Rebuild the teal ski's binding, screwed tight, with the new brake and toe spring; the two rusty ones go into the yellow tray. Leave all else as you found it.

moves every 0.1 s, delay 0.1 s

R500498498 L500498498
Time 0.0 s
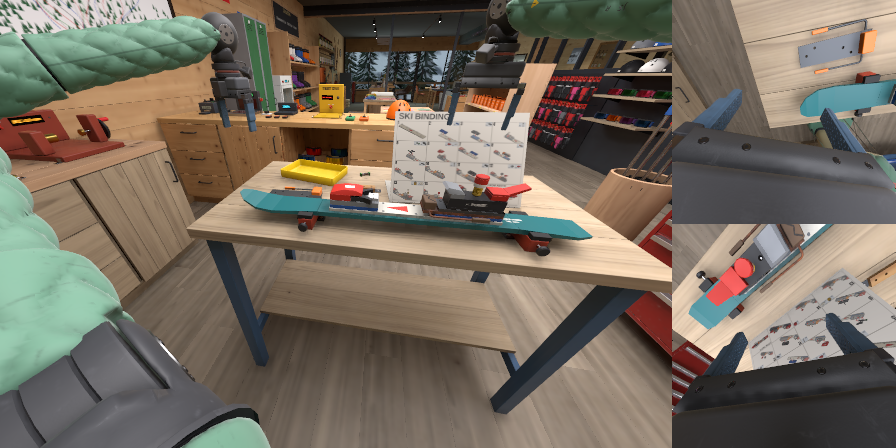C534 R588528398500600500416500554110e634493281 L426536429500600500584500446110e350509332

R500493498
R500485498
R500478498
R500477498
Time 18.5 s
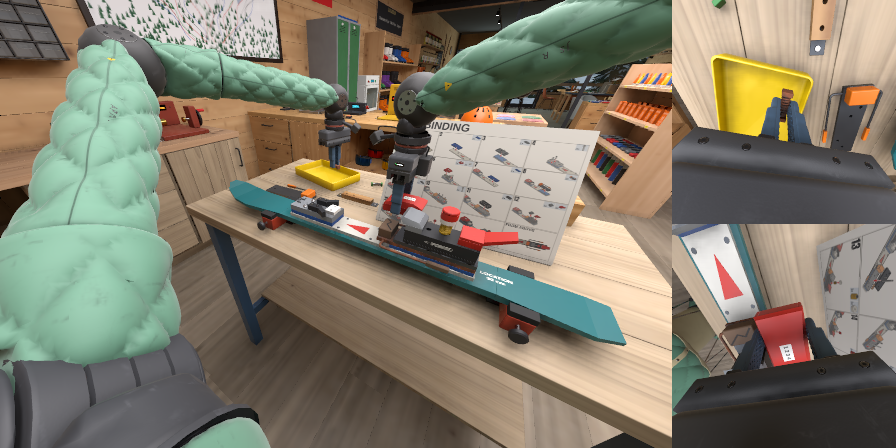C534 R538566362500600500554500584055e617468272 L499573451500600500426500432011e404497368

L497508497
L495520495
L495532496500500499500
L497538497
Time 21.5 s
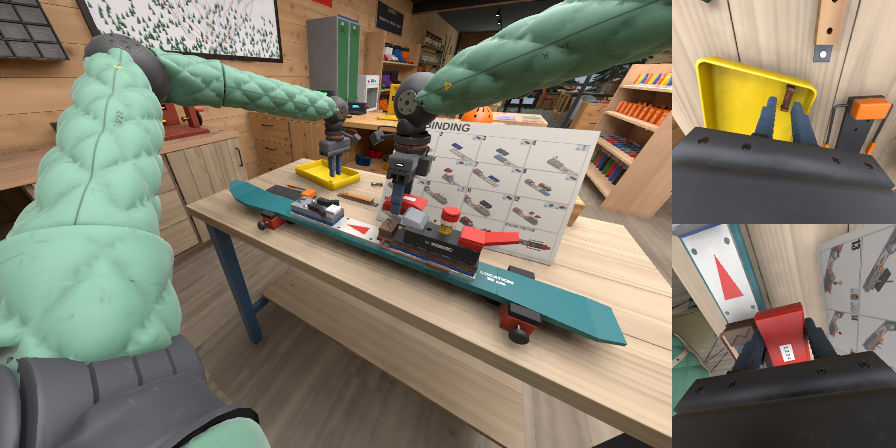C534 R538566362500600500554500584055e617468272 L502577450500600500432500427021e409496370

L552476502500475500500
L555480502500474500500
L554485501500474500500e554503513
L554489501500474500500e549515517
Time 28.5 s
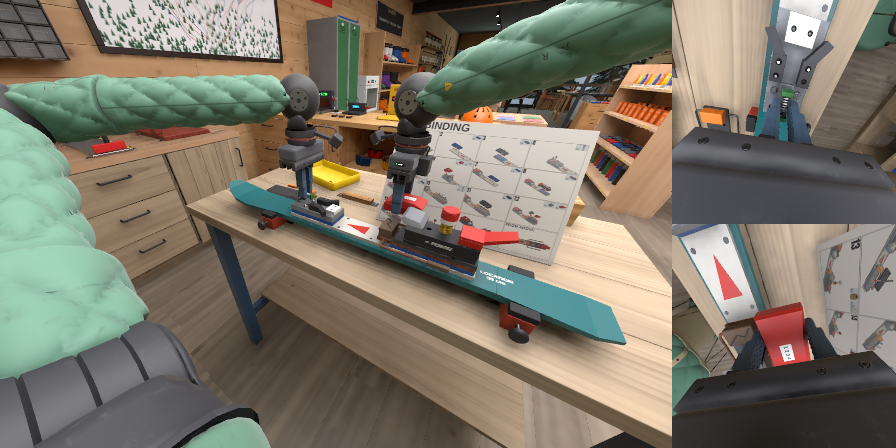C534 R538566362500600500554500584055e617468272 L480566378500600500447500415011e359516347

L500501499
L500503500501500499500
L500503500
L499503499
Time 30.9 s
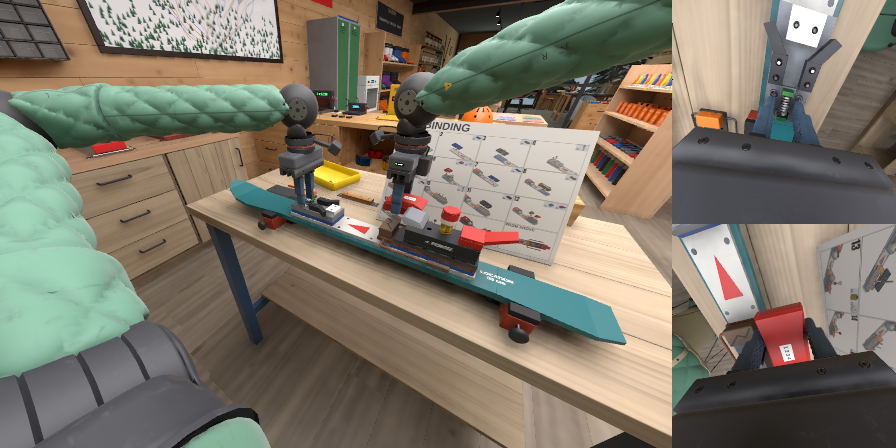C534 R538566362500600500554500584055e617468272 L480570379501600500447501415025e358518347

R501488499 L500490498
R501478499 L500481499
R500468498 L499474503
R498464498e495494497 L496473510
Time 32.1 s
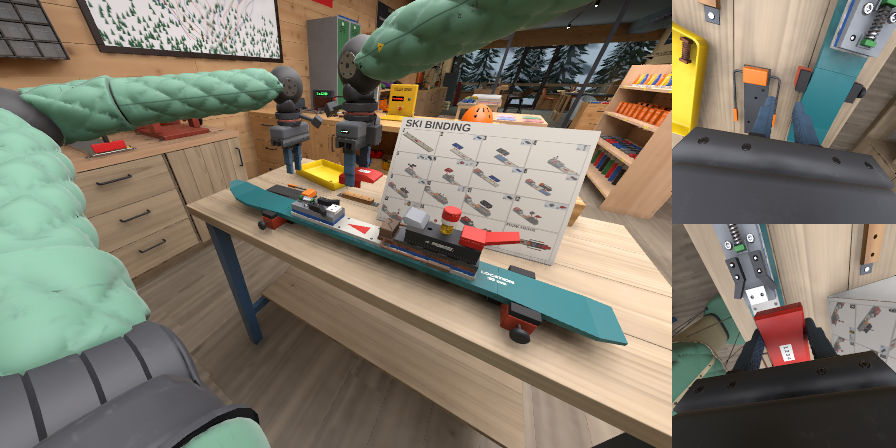C534 R506553371500600500554500584055e593465284 L466563417500600500447500415025e360518349

R448510513e455516531 L487507536
R450513512e455518530 L492504524
R458518509e461519527 L496501511
R470521506e470519523
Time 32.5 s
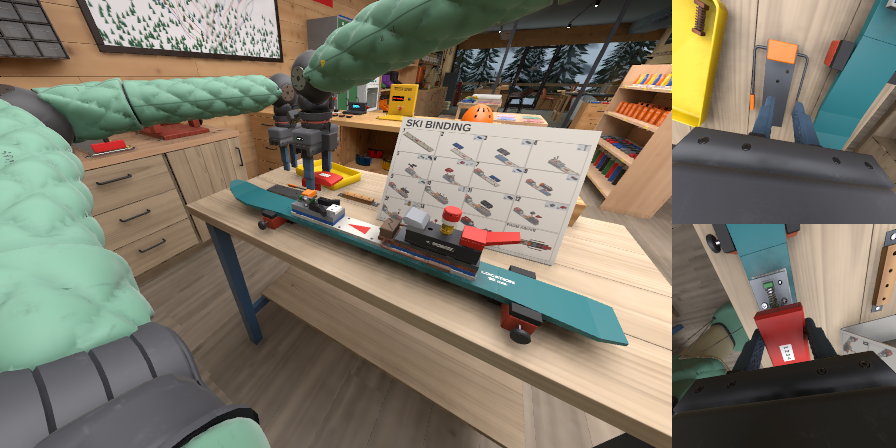C534 R486560376500600500554500584055e576470293 L462566428500600500447500415025e363517350

R485517502e483516517
R496511500e492513512
R501504499e496509508
hold
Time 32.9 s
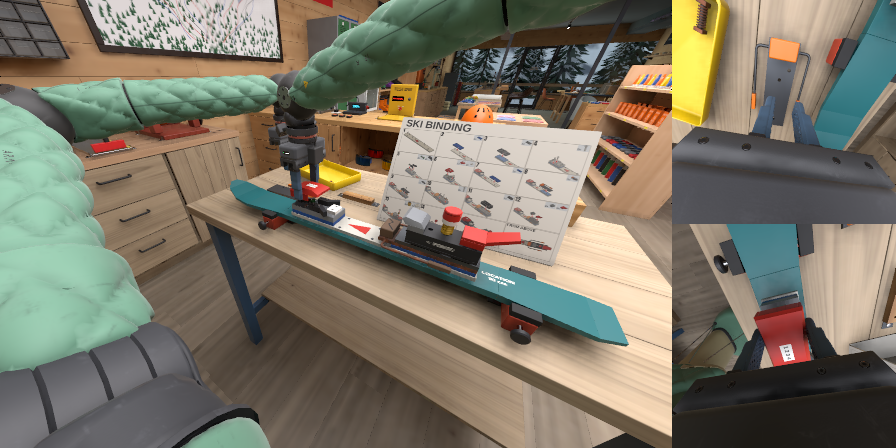C534 R482566378500600500554500584055e572473296 L462566428500600500447500415025e363517350

hold
hold
hold
R501502499
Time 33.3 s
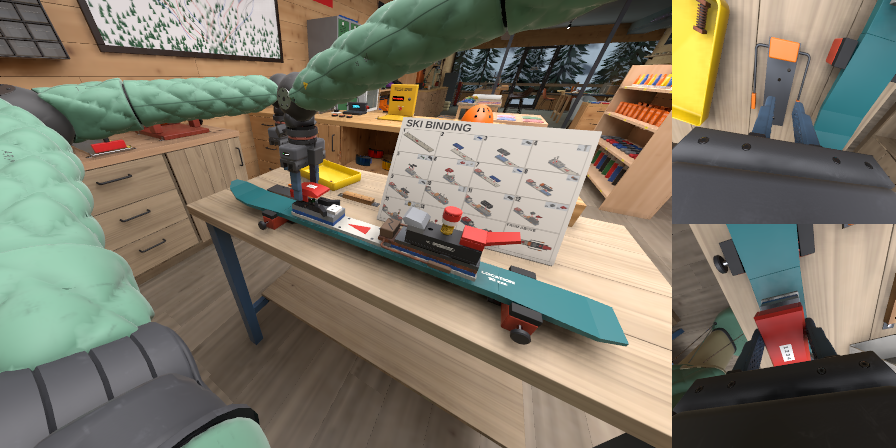C534 R481566378500600500554500584055e572473296 L462566428500600500447500415025e363517350

R501505499
R501508498
R500508498
R500507498
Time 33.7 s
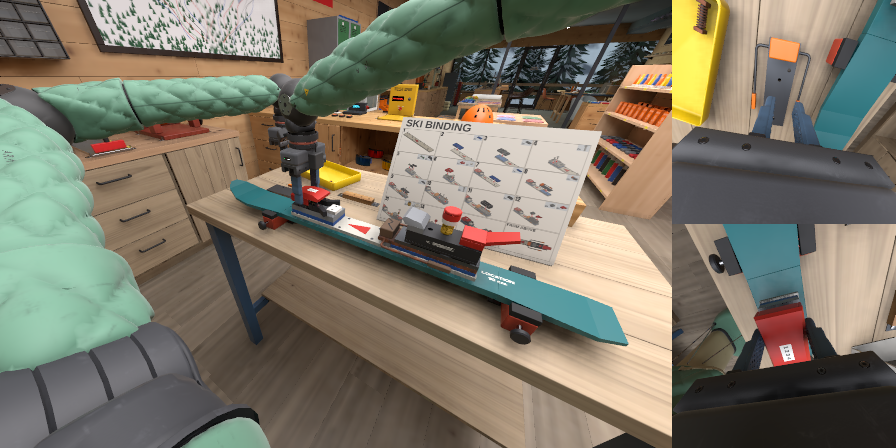C534 R482569378500600500554500584055e572474297 L462566428500600500447500415025e363517350

R500505499
R500504499
R500505499
R500507499
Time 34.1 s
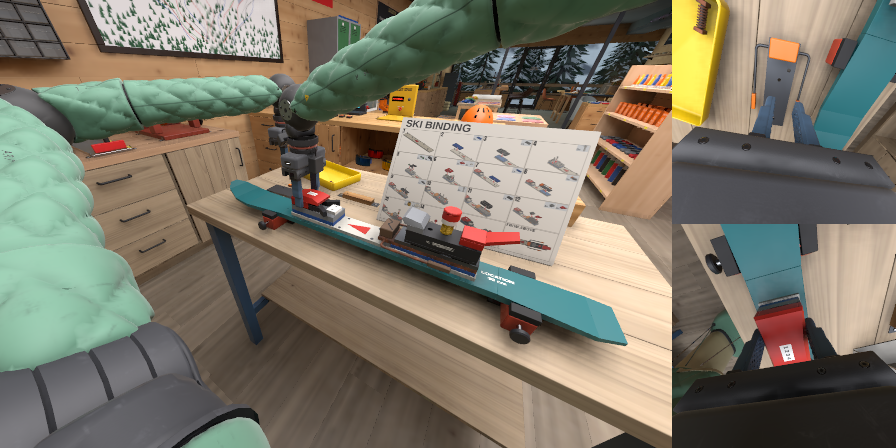C534 R482571378500600500554500584055e572475298 L462566428500600500447500415025e363518351

R500509499
hold
hold
R501503499
R501498499
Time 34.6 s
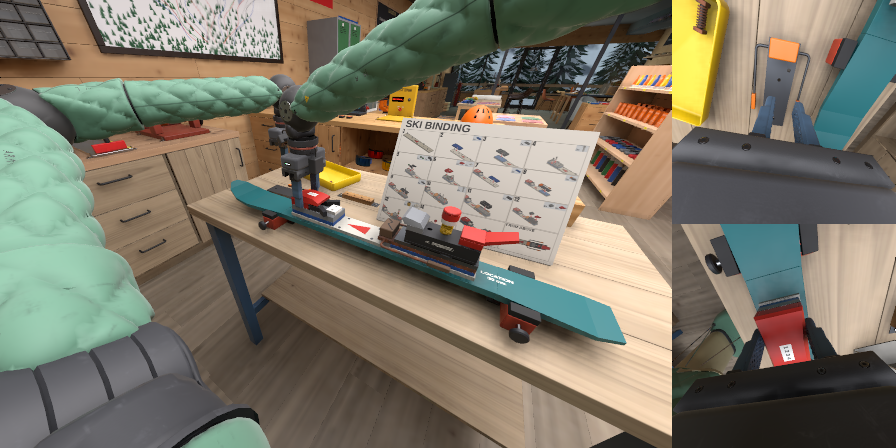C534 R481571378500600500554500584055e572475298 L462566429500600500447500415025e363518351

R501497499
hold
hold
hold
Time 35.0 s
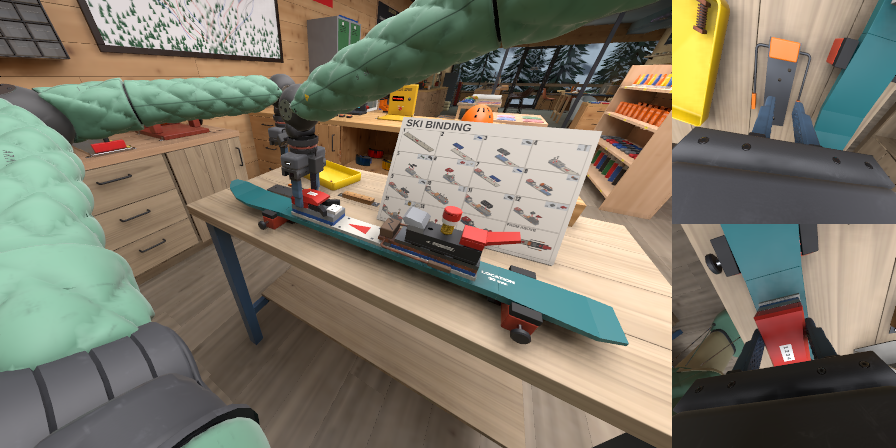C534 R482571378500600500554500584055e572475298 L462566428500600500447500415025e363517350

hold
R501497499500500500517
hold
hold
R500497498
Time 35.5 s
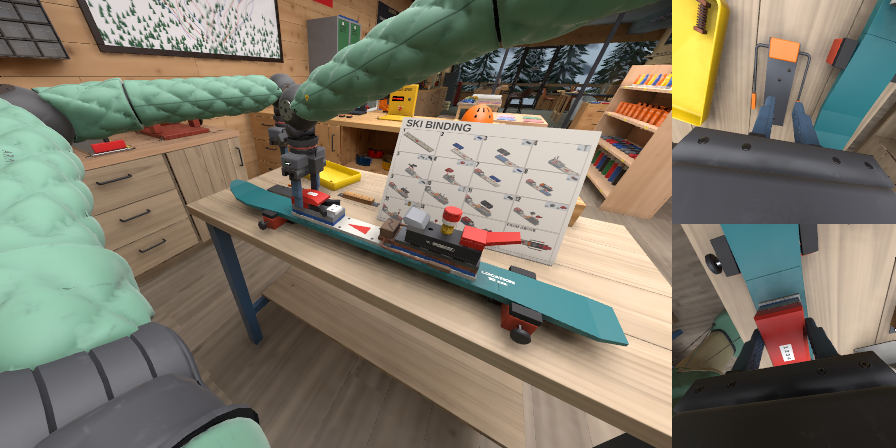C534 R482571378500600500554500584072e573474297 L462566428500600500447500415025e363517350

hold
hold
hold
R501489499
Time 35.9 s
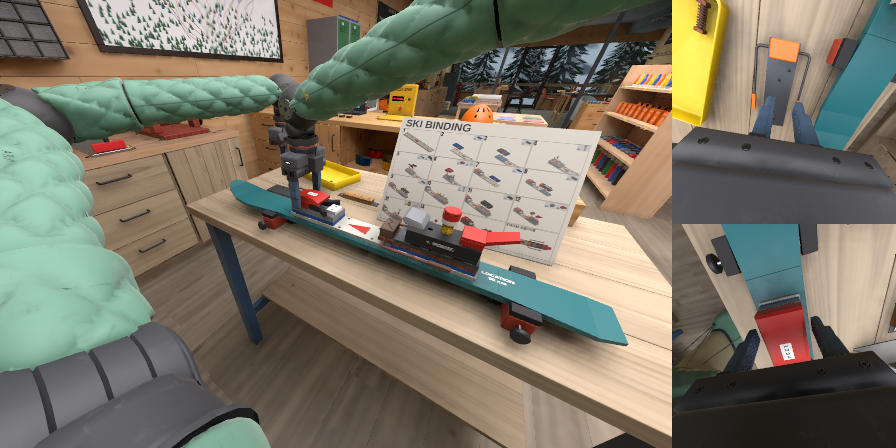C534 R482570378500600500554500584072e572474297 L462566428500600500447500415025e363517350

R502477499500500500496e497499500
R511467500500503500500e502494495
R523462502500506500500e509492491 L501497497500501500522
R536463504500509500500e516493490 L506491493500505500500
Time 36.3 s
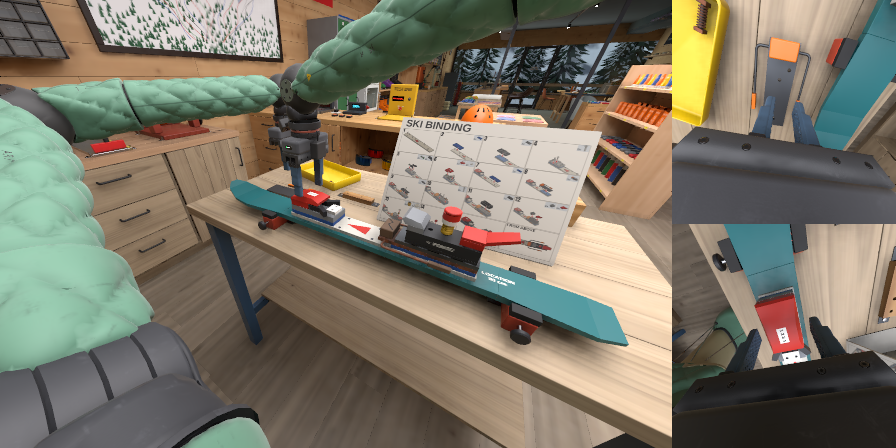C534 R486558378500600500557500582068e576470293 L463566428500600500446500416025e363517350

R545466506500512500500e520494489 L513484486500510500500
R550470507500514500500e521495489 L523479475500518500500
R552472507500514500500e521496490 L531476465500525500500
R551473506500514500500e520496491 L536476460500529500500
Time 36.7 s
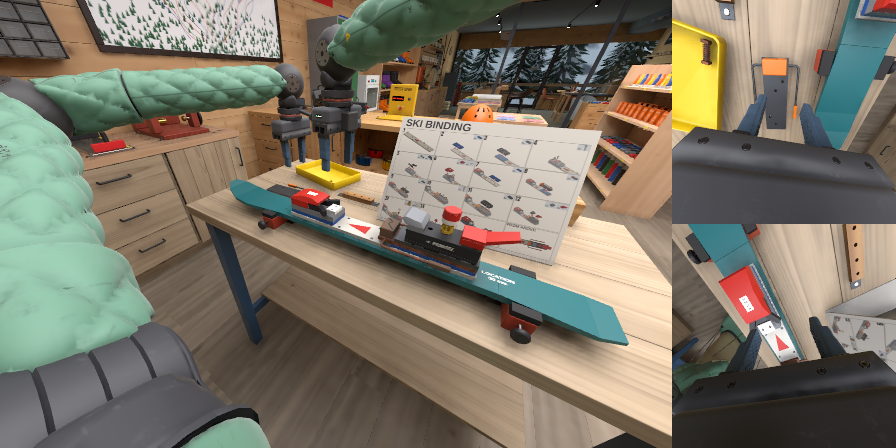C534 R507545382500600500572500569068e586464285 L471558418500600500427500432047e365512350

R551475506500514500500e518498492 L537478459500530500500
R553476507500514499500e517499492 L538480458500532500500
R554478508500514499500e517501493 L538481458500532500500
R555478507500514500500e516501494 L539481457500532500500
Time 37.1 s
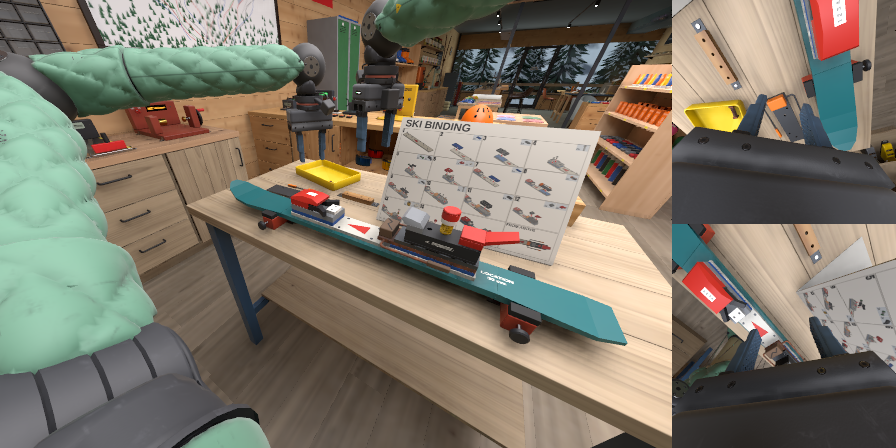C534 R529536386500600500585500553068e596462278 L487550402500600501404500472047e372504352

R554480507500514500500 L538482458499531500500
R555479507500515500500 L539483457499532500500
R554481507500515499500 L539484457500532500500e528482510
R554482507500515499500 L538485458500531500500e529484510
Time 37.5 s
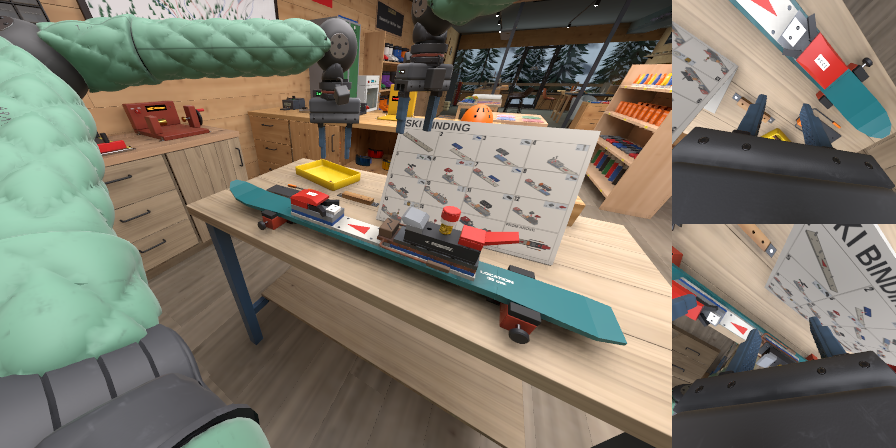C534 R552528389500600499594501533068e603461273 L504544384499600501402499519047e381495354

R553483507500514500500 L538485458499531500500e531483509
R555484507500515500500 L539486457499532500500e534483510
R555485507501515499500 L539486457499532499500
R556484507501515499500 L540487456499532499500
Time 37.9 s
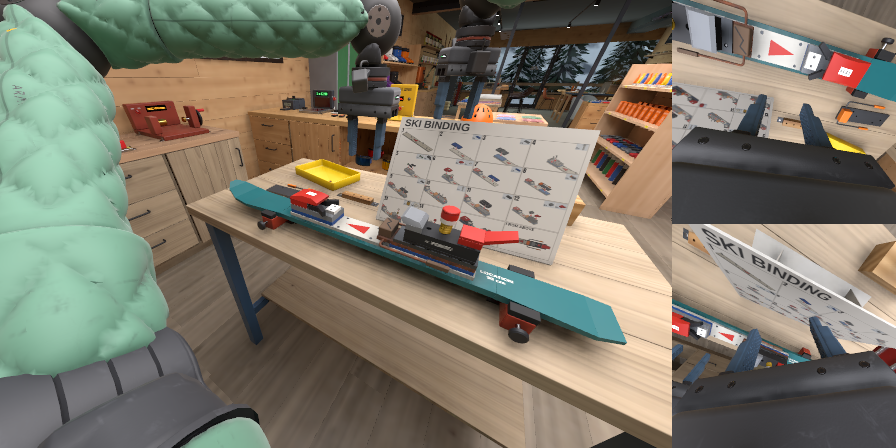C534 R575521393499600500599501511068e609462270 L520538366499600500422499562047e395486357

R555486507500514499500 L539489457500532500500
R556488507500515500500e516520512 L539491457500532500500
R557490508500516500500e518523513 L540492456500533499500
R557493507500515500500 L540496457499532500500
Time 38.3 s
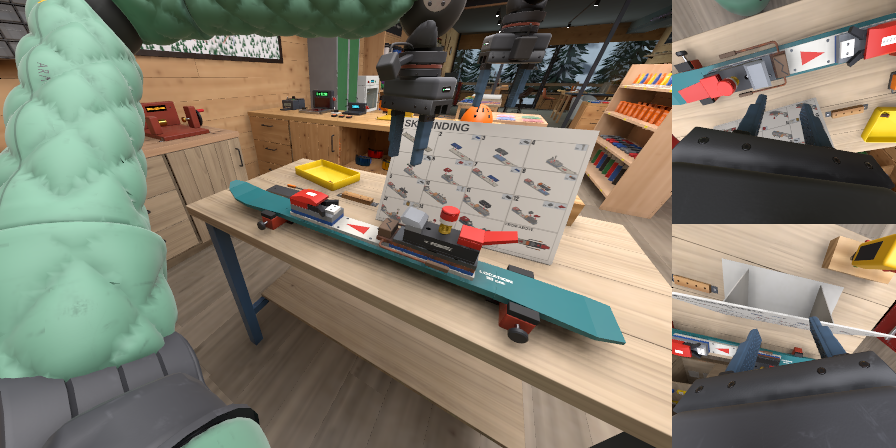C534 R599516397499600500599501488068e616467271 L537534348500600501460499592047e412478359

R556493507500515499500 L538501459499531500500e548498514
R556496507500515499500e511525518 L531510465499526500500e544515523
R555500507500515499500e515531520 L522516475500518499500e535522525
R555508508500515499500 L512518488500509499500
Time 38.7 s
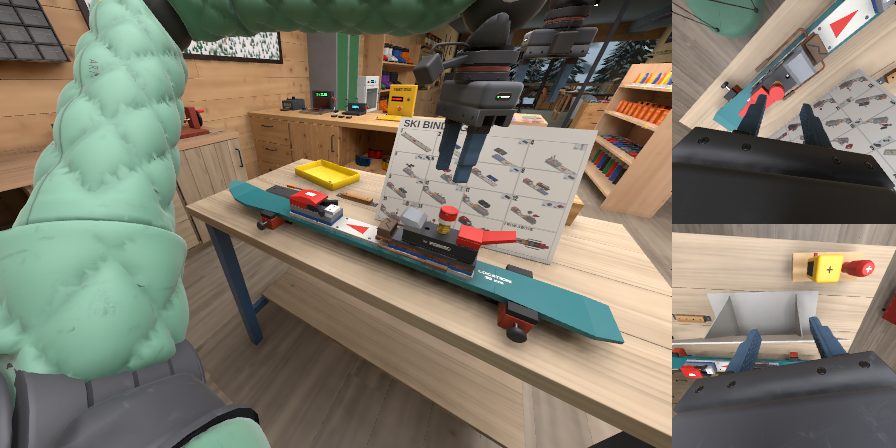C534 R623515401500600499594500466068e621475275 L550538334499600501497499600047e429480366

R551515507501514499500 L504515494
R540525504501511500500 L500508497
R526531501500507500500e516532513
R514529499e515529511
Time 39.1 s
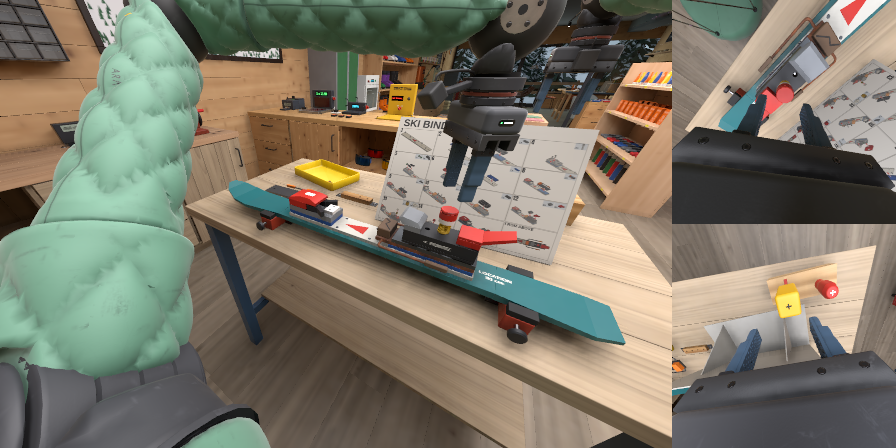C534 R641526404499600500587500451068e628484277 L551543332500600501499499600047e430481367

R505519499e507520509
R500507499
L499498499
hold
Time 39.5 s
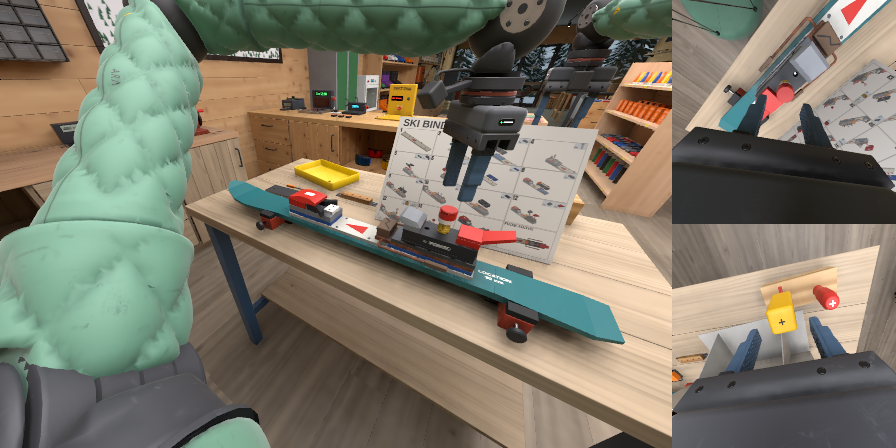C534 R642531404500600499587500451068e630486277 L551543333500600501499499600047e430481367

hold
R501499498
hold
R501499497
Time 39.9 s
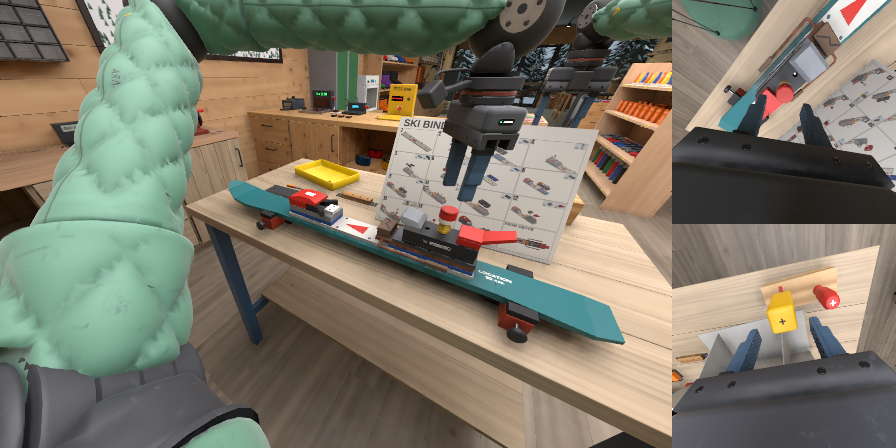C534 R642531404500600499587500451068e630486277 L551543333500600501499499600047e430481367

L500500498
hold
hold
R500499498
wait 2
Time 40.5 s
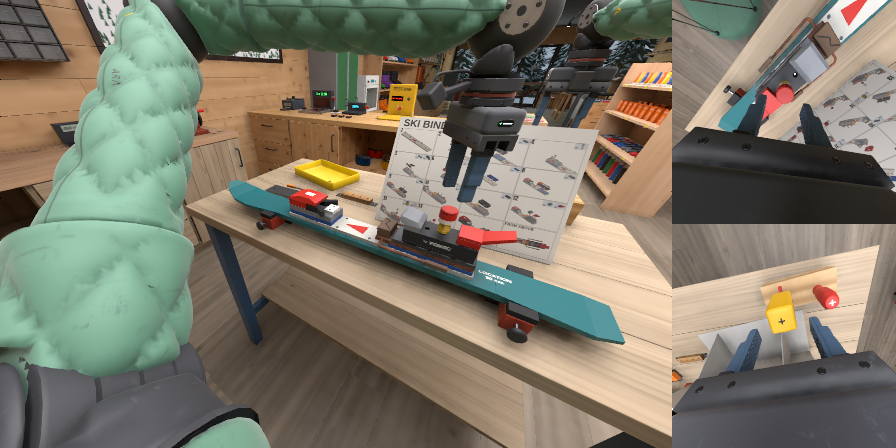C534 R642531404500600499587500451068e631486277 L551543333500600501499499600047e430482367

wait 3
L500511500499500500500
L500523501
L500527500
L500523499
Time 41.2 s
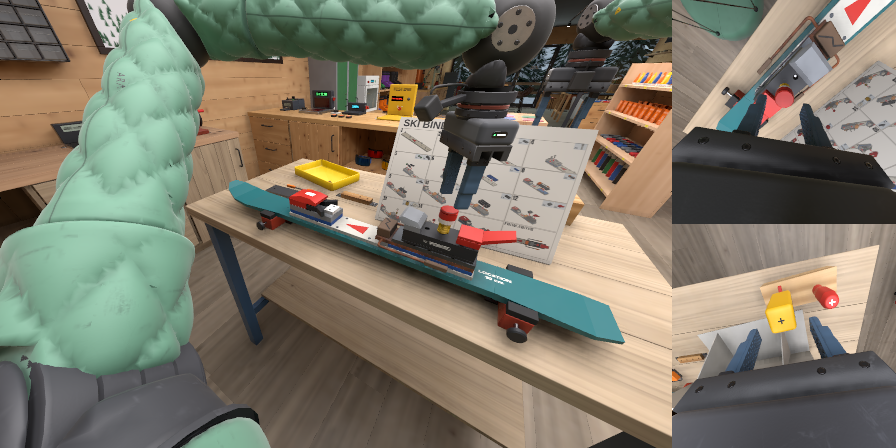C534 R642531404500600499587500451068e631486277 L550550333500600500499500600047e431484369

L501513498500501500500
hold
L500499498
Le504507505
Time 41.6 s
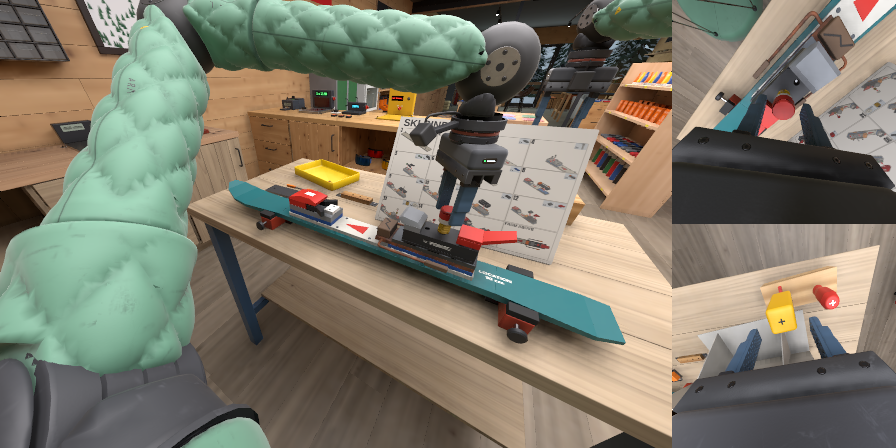C534 R642531404500600499587500451068e631486277 L551555333500600499500501600047e431485370

hold
hold
L501499499500500500460
L501498498500500500460
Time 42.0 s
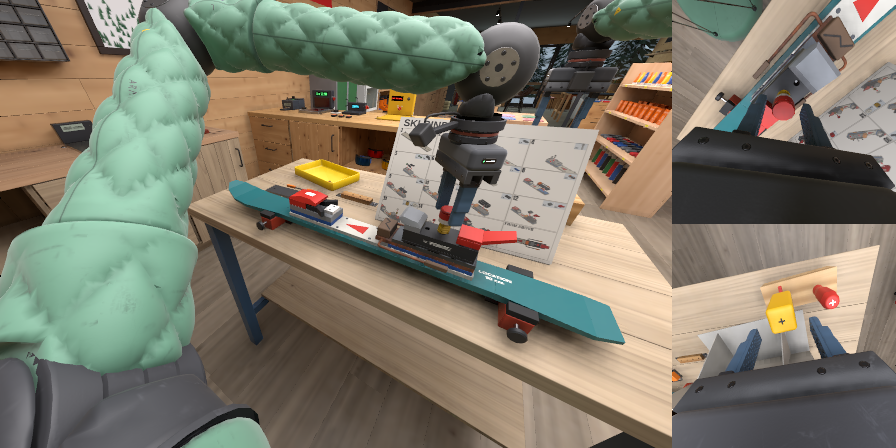C534 R642531404500600499587500451068e631486277 L550555333500600499500501600047e431486371

L500498498500500500460
L500498498500500500461
L500499499
hold
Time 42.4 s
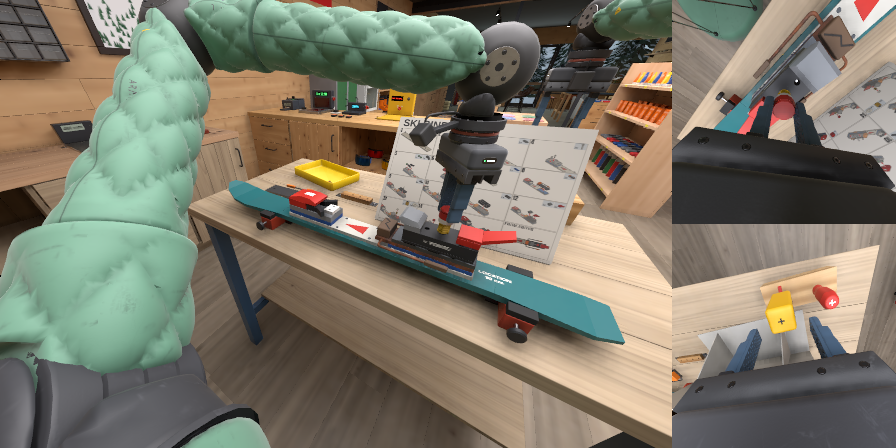C534 R642531404500600499587500451068e631486277 L551555333500600499500501600028e431486371

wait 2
L500499499500477500500
L500499499500454500500e502483489
L500499499500445501500
L500499499500444501500
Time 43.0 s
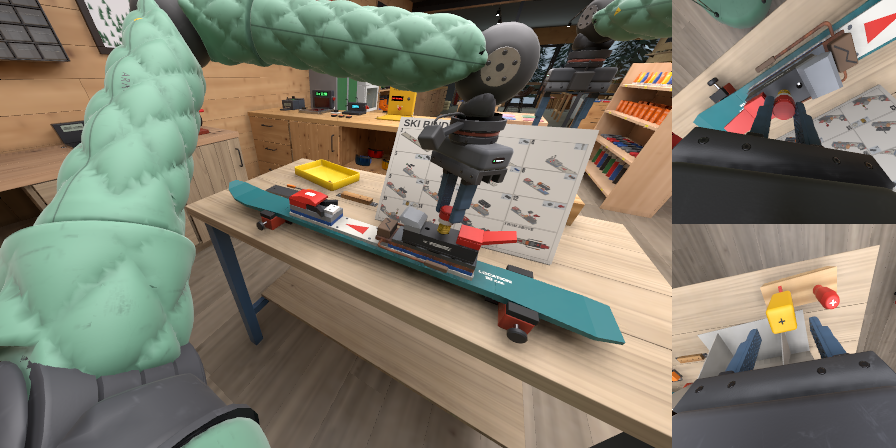C534 R642531404500600499587500451068e631486277 L551555333500600499459501591028e431479366

L500499499500445501500e504478483
L500499499500445501500
L500498499500445501500
L500498499501445501500e507481484
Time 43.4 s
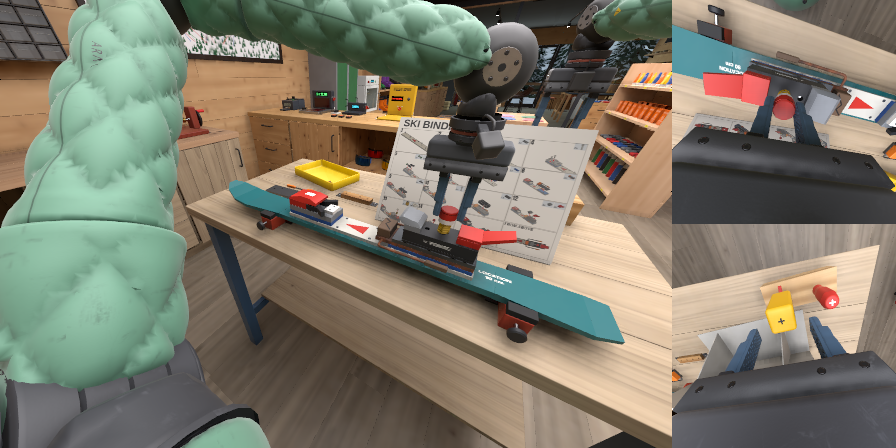C534 R642531404500600499587500451068e631486277 L551555333501600499405501532028e430468356

L500498499501444501500e507492494
L500498499500445501500e507500501
L500498499500445501500e507502503
L500498499500444501500e507503504
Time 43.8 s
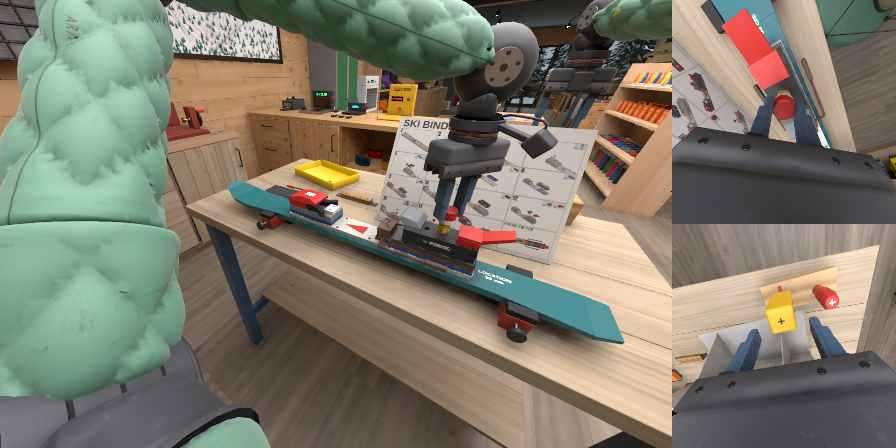C534 R642531404500600499587500451068e631486277 L551555333501600500413501451028e431465354

L500498499499445501500e506504505
L500498499499444501500e506504505
L500498499499445501500e506504505
L500498499499445501500e506504506
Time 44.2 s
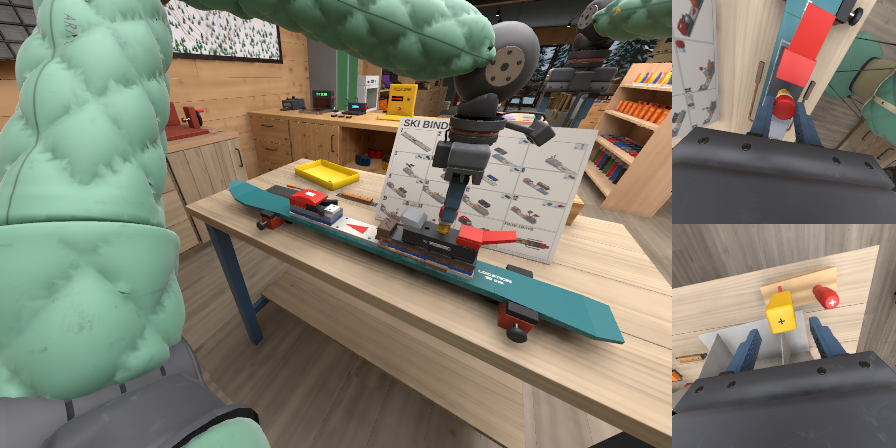C534 R642531404500600499587500451068e631486277 L551555333500600500477500403028e431464353

L500498499499445500500e505505506
L500498499500444500500e505505506
L500498499500444500500e505505505
L500498499500445500500e505504505
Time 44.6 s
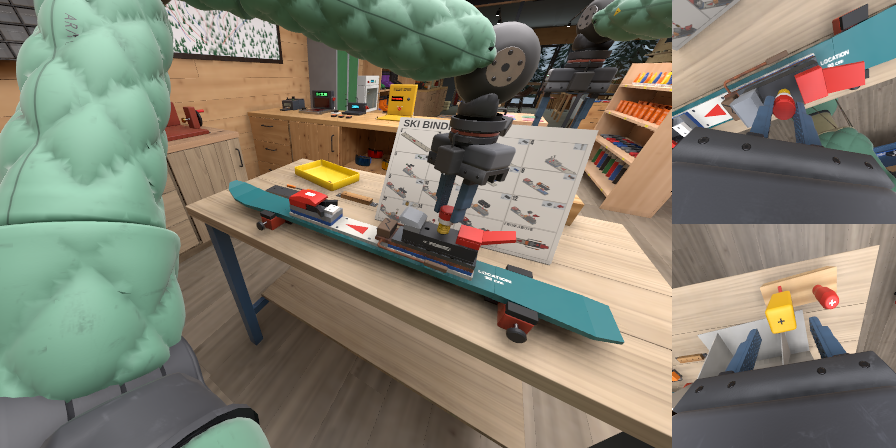C534 R642531404500600499587500451068e631486277 L550555333500600500555500416028e431465354

L500498499500445500500e505504504
L500498499500445500500e505504505
L500497499500445500500e505504505
L500497499500445500500e505504505
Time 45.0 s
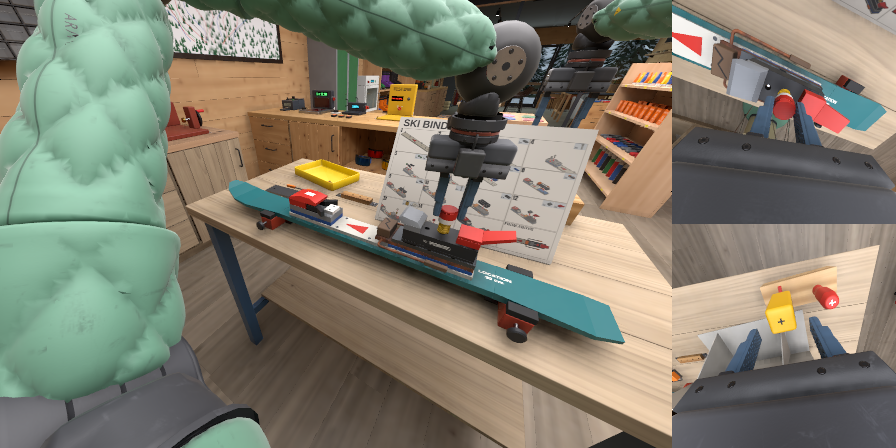C534 R642531404500600499587500451068e631486277 L551555333500600500599500483028e431465354

L500497499500444500500e505504504
L500497499500445500500e505503504
L500497499500445500500e505503504
L500497499500448500500e505504504
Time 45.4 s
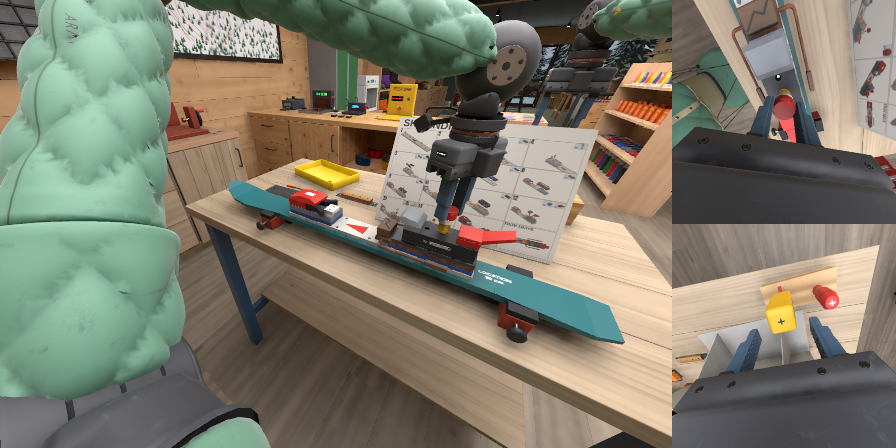C534 R642531404500600499587500451068e631486277 L551555333500600500579500561028e431465354

L500497499500467500500
hold
L500497499500498500500
hold
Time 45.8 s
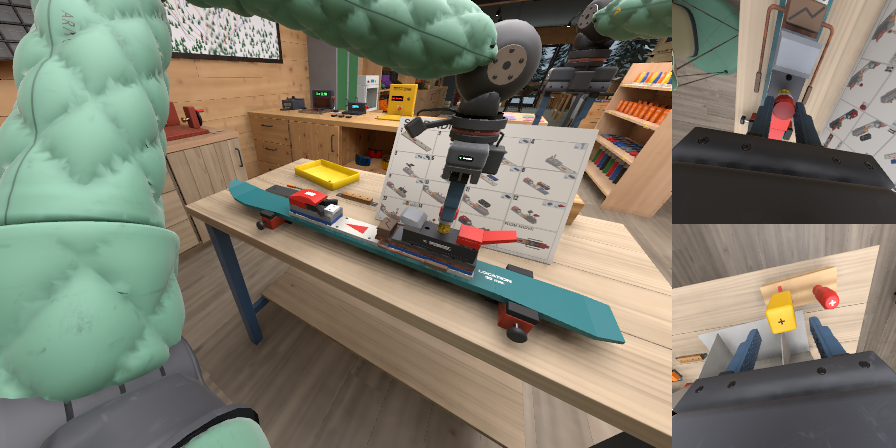C534 R642531404500600499587500451068e631486277 L551554333500600500550500587028e431464353

hold
L500499499500500500500
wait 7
L500499499500500500511
hold
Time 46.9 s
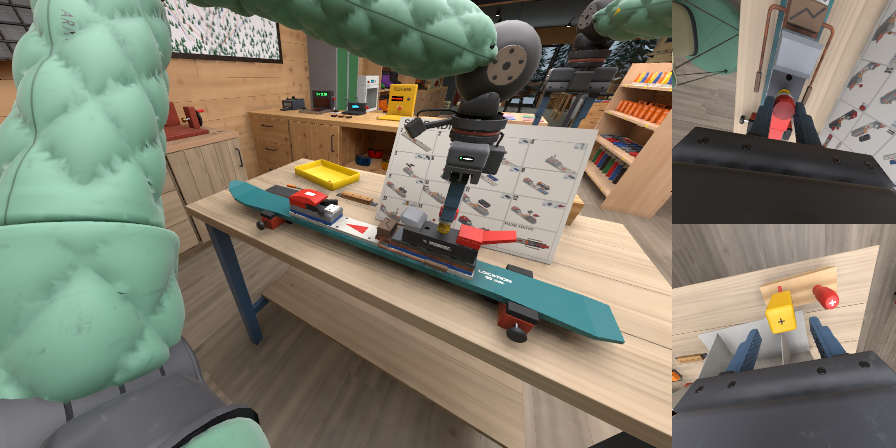C534 R642531404500600499587500451068e631486277 L551554333500600500549500587028e431464353

L500498499500501500500
Le504507508
hold
L500499498500515500500
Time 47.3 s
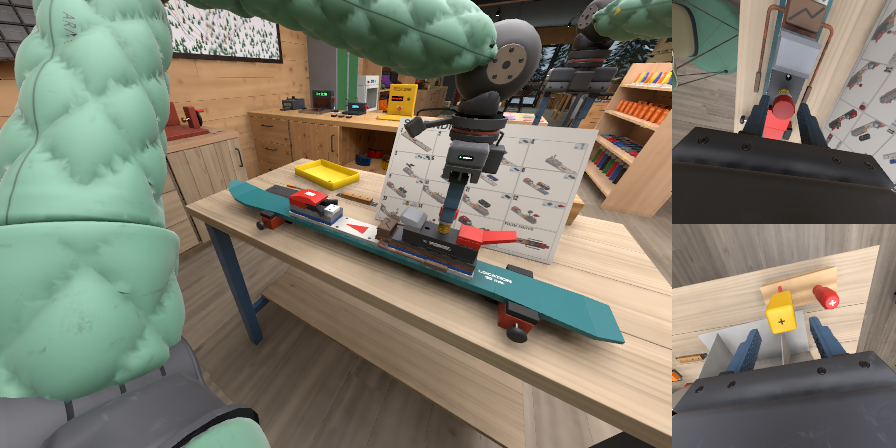C534 R642531404500600499587500451068e631486277 L551554333500600500550500587039e431465353

L500498498500537500500e504523522
L500499499500550500500
L500499500500554500500e504532528
L500499498500556500500
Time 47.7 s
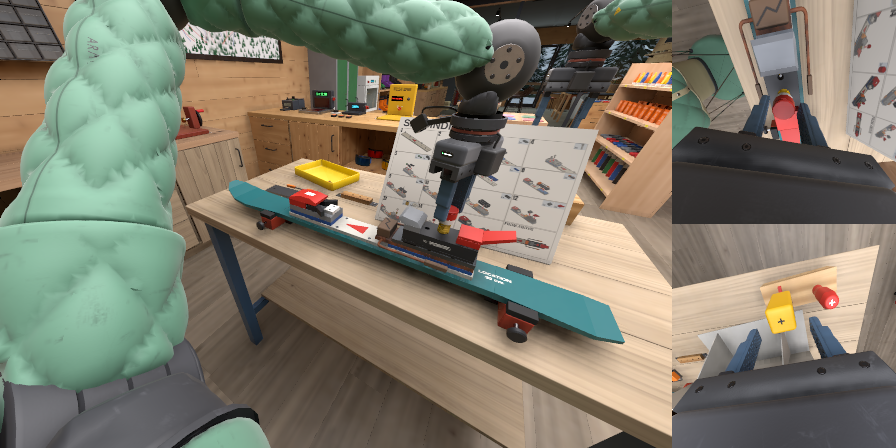C534 R642531404500600499587500451068e631486277 L551554333500600500592500538039e430474362

L500499498500555500500e506532525
L500499498500556500500
L500499499500556500500e507531522
L501498498500556500500e507530521
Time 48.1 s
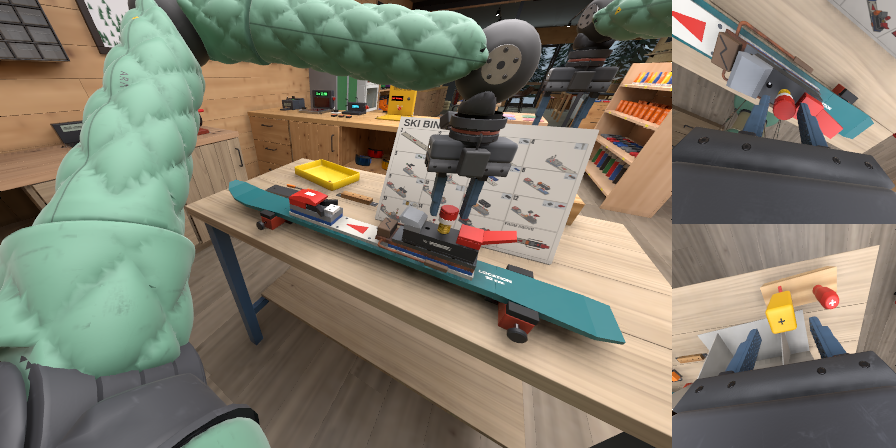C534 R642531404500600499587500451068e631486277 L550554333500600500591500458039e431486370

L501499498500555500500e508529519
L500499498500556500500e508528517
L500499499500554500500e508527516
L500499499500554500500e508527515
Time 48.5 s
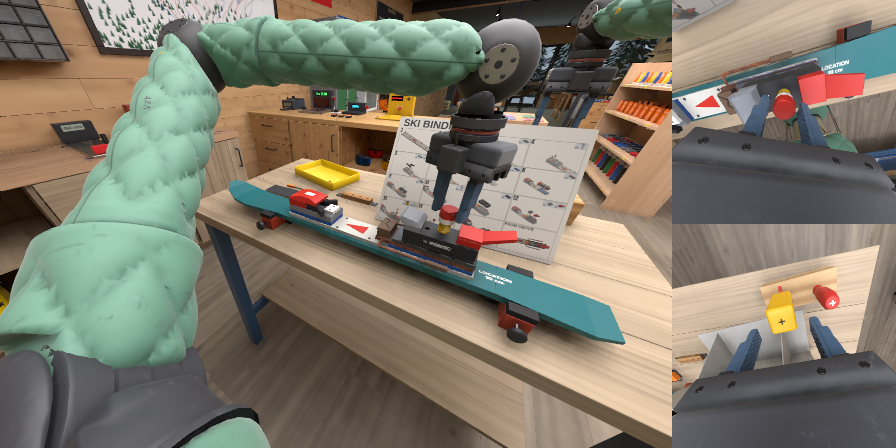C534 R642531404500600499587500451068e631486277 L550554333500600500531500405039e433496377

L501499498500555500500e508525513
L501499498500555500500e509525513
L500499498500555500500e509526513
L500499499500554500500
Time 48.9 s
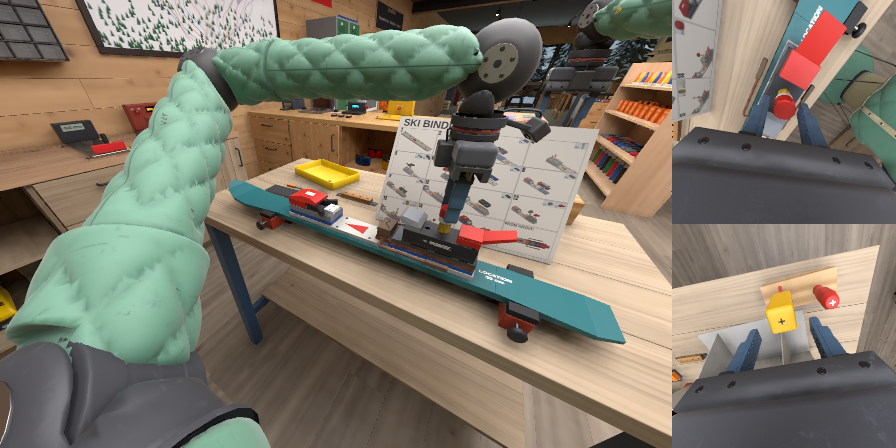C534 R642531404500600499587500451068e631486277 L551554333500600499452499412039e435505381

L500499499500552500500e504507503
L500498498500550499500
L500498497501550499500e503506503
L500499498501551500500e503505503
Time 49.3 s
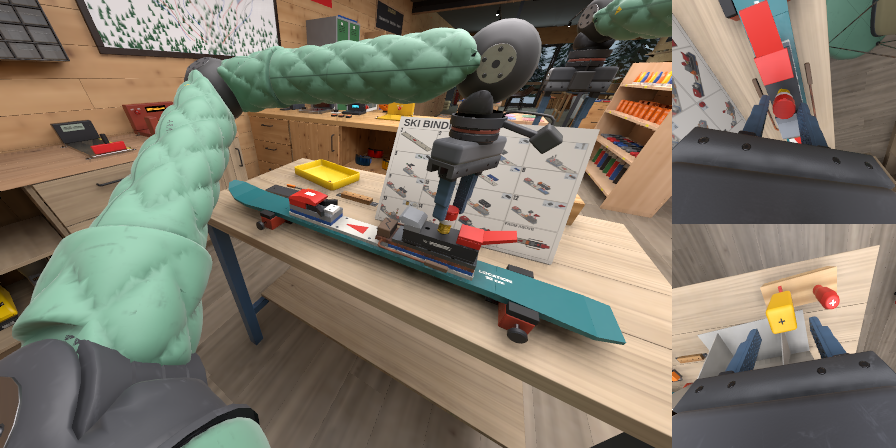C534 R642531404500600499587500451068e631486277 L550554333500600499405500470039e435507382

L501499499500551500500
L501499499500550500500e502503501
L500499499500549500500
L500498498500550500500e501499500
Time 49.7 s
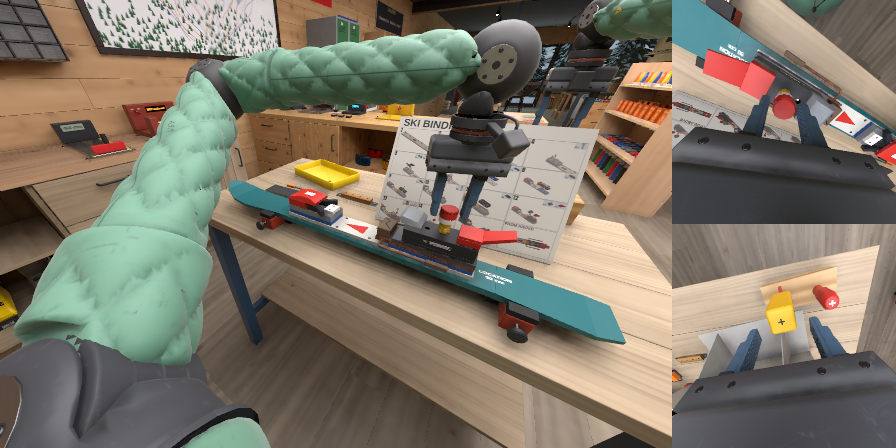C534 R642531404500600499587500451068e631486277 L550554333500600500410500543039e436507382

L500498498500550499500
L500498498500551499481
L500499499500551500500e504511505
L501499499500549500500
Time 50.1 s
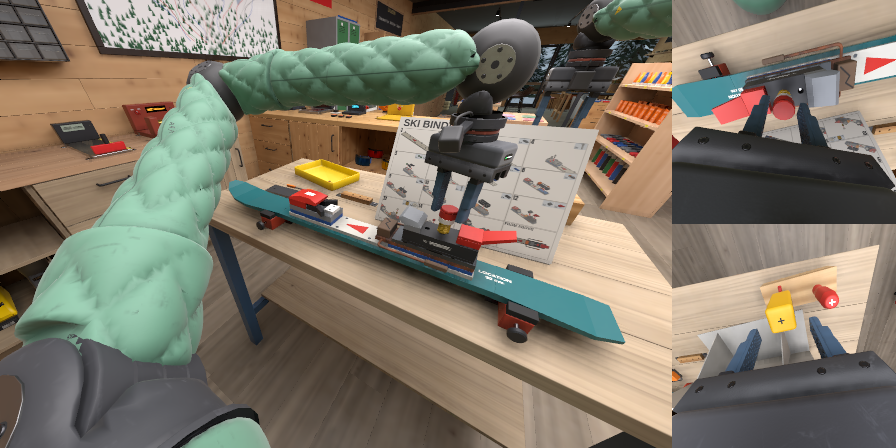C534 R642531404500600499587500451068e631486277 L550554333500600499463501593029e436508383

L501499499500541500500e503504502
L501499499500522500500e501497499
L501499499500496500500
L501499499500469500500
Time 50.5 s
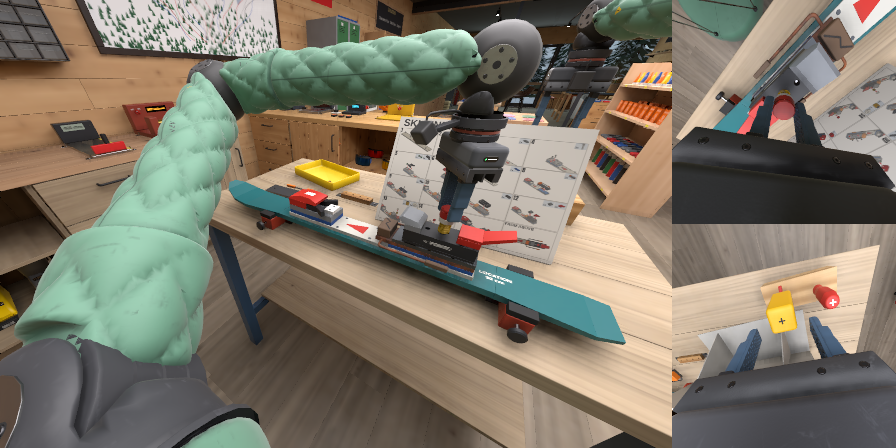C534 R642531404500600499587500451068e631486277 L551554333500600499495501600029e436506382

L501499499500450500500e496483492
L501499499501445500500e497483492
L501499499501445500500
L501499499500443501500e498481490
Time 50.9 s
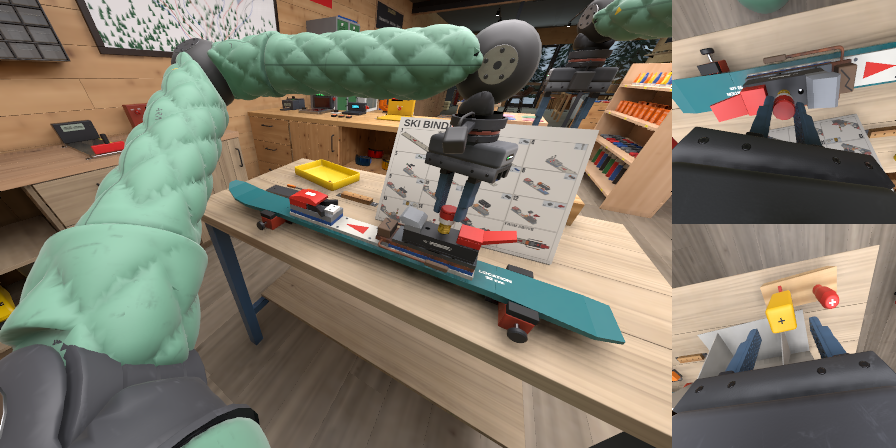C534 R642531404500600499587500451068e631486277 L551554333500600499427501569029e433497377

L500499499500443501500
L500498499501444501500e499481489
L500498499501445501500
L500498499501443501500e501478487
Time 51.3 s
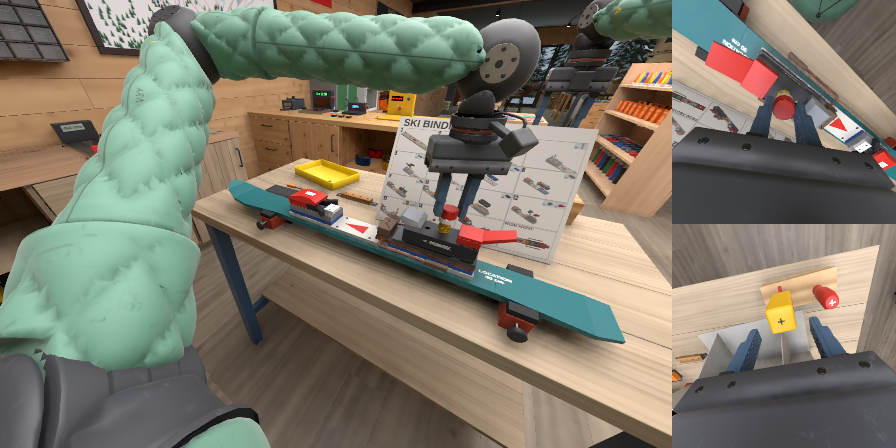C534 R642531404500600499587500451068e631486277 L551554333500600499400500493029e431487371

L500498499500445501500e503485491
L500498499500448501500e504488493
L500498499500450501500
L500498499500448501500e504480486
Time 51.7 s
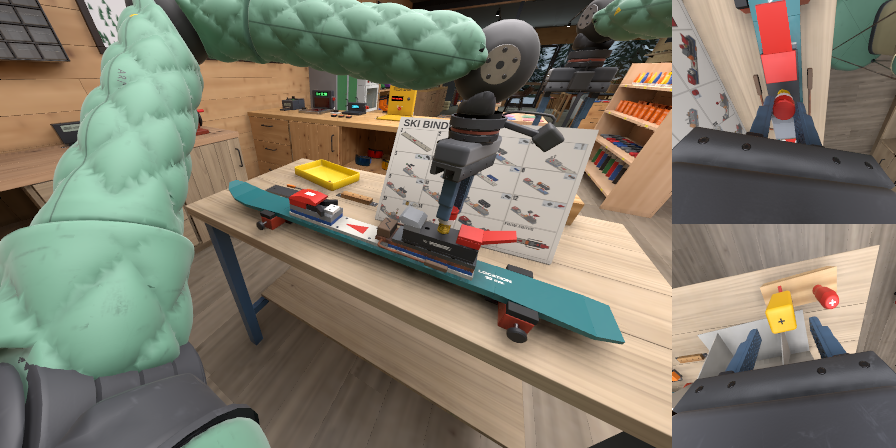C534 R642531404500600499587500451068e631486277 L551554333501600499433500425029e430479366

L500498499500445501500
L500498499500445501500e506476481
L500498499500445501500
L500498499499444501500e507479482
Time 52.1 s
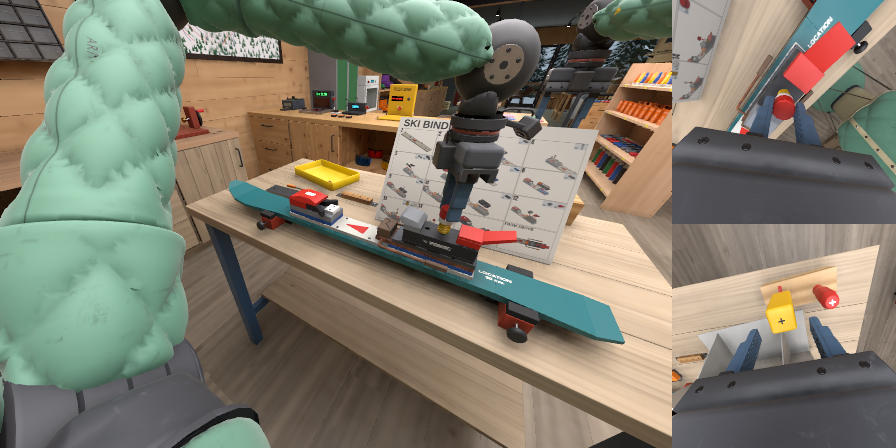C534 R642531404500600499587500451068e631486277 L551554333501600500508500400029e430468357

L500498499499444501500e506490492
L500498499500445501500e505500501
L500498499500445501500e505504505
L500498499500445500500e505504505
